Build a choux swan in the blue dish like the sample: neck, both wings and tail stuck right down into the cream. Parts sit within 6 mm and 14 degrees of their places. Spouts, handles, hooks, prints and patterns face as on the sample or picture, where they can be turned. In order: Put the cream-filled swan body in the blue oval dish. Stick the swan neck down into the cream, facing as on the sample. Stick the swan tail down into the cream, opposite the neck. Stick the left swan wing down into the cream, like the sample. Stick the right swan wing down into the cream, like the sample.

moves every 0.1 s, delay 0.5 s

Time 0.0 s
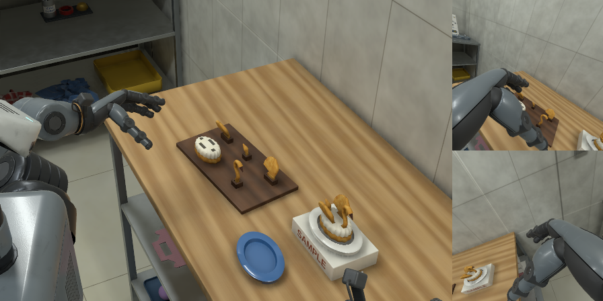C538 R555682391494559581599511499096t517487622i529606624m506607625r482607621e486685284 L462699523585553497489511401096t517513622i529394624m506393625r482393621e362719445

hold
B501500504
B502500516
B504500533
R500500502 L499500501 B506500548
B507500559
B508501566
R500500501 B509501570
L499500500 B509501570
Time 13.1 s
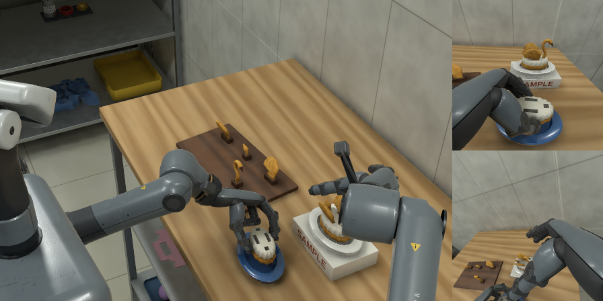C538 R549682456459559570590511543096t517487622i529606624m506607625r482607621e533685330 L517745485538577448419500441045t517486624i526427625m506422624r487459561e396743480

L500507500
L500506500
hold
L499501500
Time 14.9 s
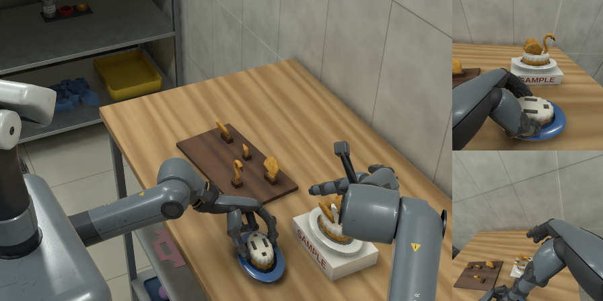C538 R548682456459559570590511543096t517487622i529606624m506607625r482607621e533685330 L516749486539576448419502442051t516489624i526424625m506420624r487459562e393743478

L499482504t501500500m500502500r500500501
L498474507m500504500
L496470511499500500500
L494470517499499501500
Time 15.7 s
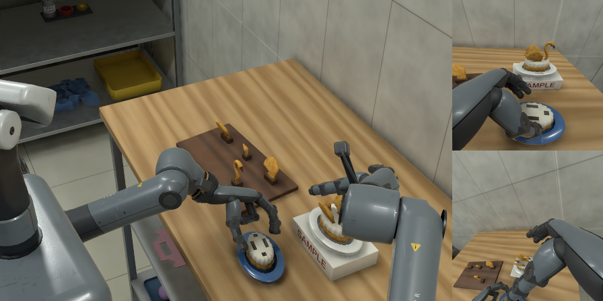C538 R549682456459559570590511543096t517487622i529606624m506607625r482607621e533685330 L515740488539576448419502441061t517492624i527415625m506414624r487460566e395741483

L486489548497495504500
L486495550497495504500
L486500550497495504500
L486505549498495504500
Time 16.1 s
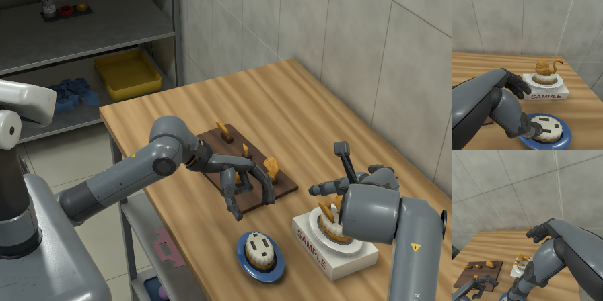C538 R549682456459559570590511543096t517487622i529606624m506607625r482607621e533685330 L511729500539576448421498438060t517492624i527415625m506415624r487460566e397737490

L486509548498494504500
L486513547498494504500
L487517544498495503500
L491520535498496503500
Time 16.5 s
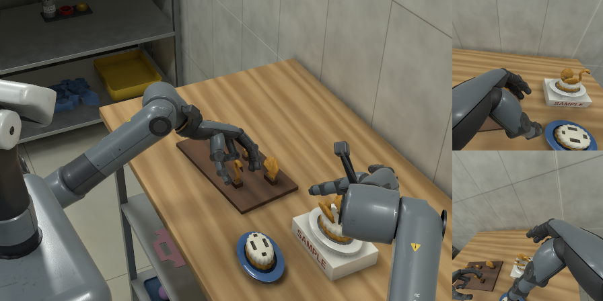C538 R549682456459559570590511543096t517487622i529606624m506607625r482607621e533685330 L505725521539575447426491433060t517492624i527415625m506415624r487460566e397732497

L494519526498496503500
L499516513
L502513502
L502508498
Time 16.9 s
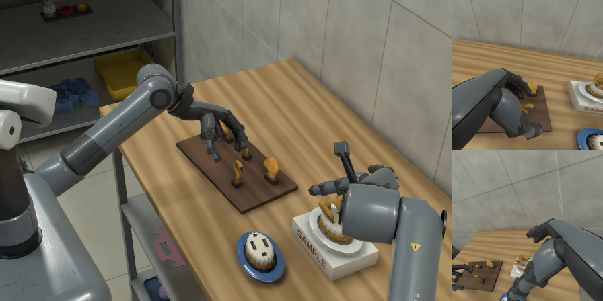C538 R548682456459559570590511543096t517487622i529606624m506607625r482607621e533685330 L499730542538576447432484428060t517492624i527415625m506415624r487460566e398728502

hold
hold
hold
L503503494t500496500i500505500m500505500
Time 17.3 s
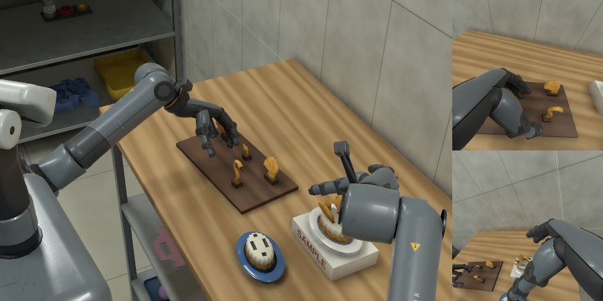C538 R549682456459559570590511543096t517487622i529606624m506607625r482607621e533685330 L498737552538575446436480426060t517492624i527415625m506415624r487460566e399728503

L506506489
L508507487t500496500i500505500m500505500
L509507486t500496500i500505500m500505500
L508508486t500496500i500505500m500505500
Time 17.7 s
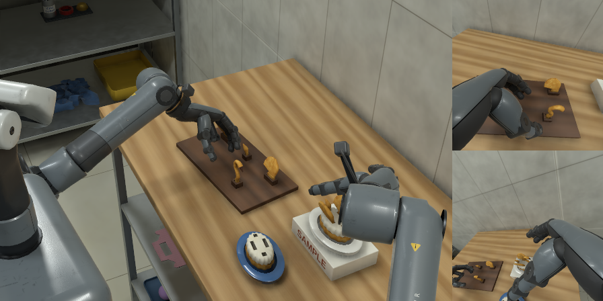C538 R548682456459559570590511543096t517487622i529606624m506607625r482607621e533685330 L498739551538575447436480426060t517492624i527415625m506415624r487460566e399728502

L508507487t500496500i500505500m500505500
L507506489t500496500i500505500m500505500
L505505492t500496500i500505500m500505500
L502503496t500496500i500505500m500505500
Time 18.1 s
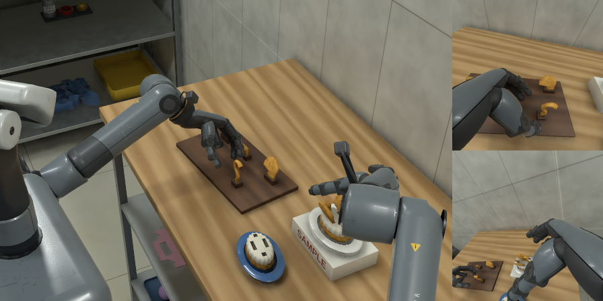C538 R549682456459559570590511543096t517487622i529606624m506607625r482607621e533685330 L501742546538576447436480426050t517488624i526421625m506421624r487460566e399730500

Lt500495500i500505500m500505500
Lt500495500i500505500m500504500
Lt500495500i500505500m500504500
Lt500495500i500505500m500504500
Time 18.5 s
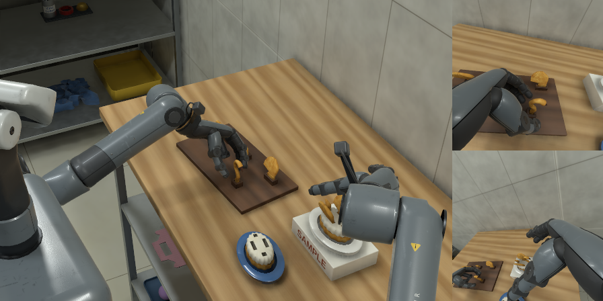C538 R549682456459559570590511543096t517487622i529606624m506607625r482607621e533685330 L504744541538575447436480426039t517483624i526427625m506427624r487460566e400732498

Lt500495500i500505500m500504500
Lt500495500i500505500m500505500
Lt499495500i499505500m500505500
Lt499495500i499505500m500505500
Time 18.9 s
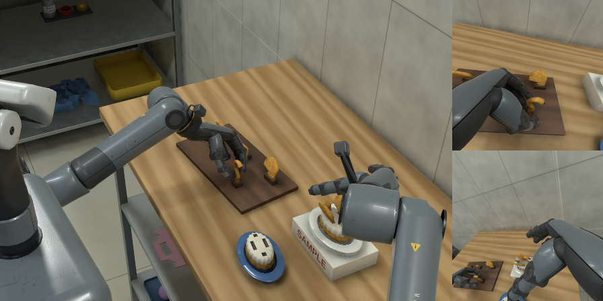C538 R548682456459559570590511543096t517487622i529606624m506607625r482607621e533685330 L504745541538575447436480426028t517477624i525433625m506433624r487460566e400732498

Lt500495500i499506500m500505500
Lt500494500i499506500m500505500
Lt500494500i499506500m500505500
Lt500494500m500505500
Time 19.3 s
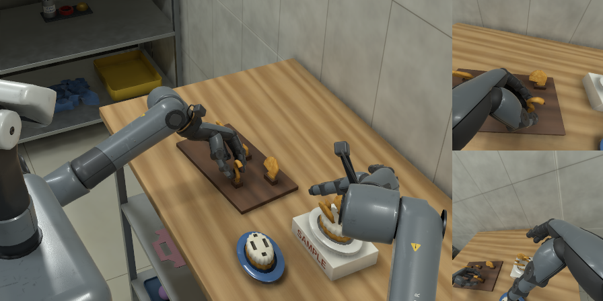C538 R549682456459559570590511543096t517487622i529606624m506607625r482607621e533685330 L504745541538575447436480426016t517472624i525439625m506438624r487460566e400732498

Lt500497499i500503499m500500499
Lt501494498i500505498m500501499r500500499
Lr500500497
Lt501493498i500506498m500502500
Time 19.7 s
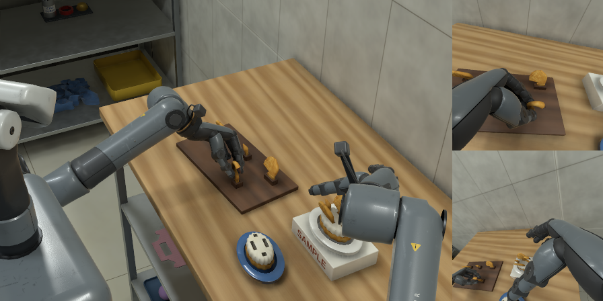C538 R549682456459559570590511543096t517487622i529606624m506607625r482607621e533685330 L504745541538575447436480426005t517466624i524445626m506444625r487460566e400732498

Lr500500497
L500498500r500500497
L500491500
L501483498
